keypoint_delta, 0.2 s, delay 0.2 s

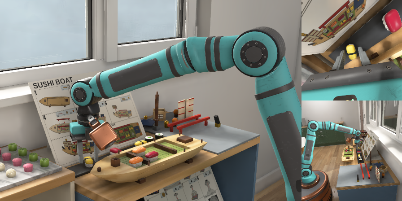R -191 563 1387, 0 100 0, 94 0 34, 40. Camera 596, 1 25 97, 100 -2 0

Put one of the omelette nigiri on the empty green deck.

R500509500
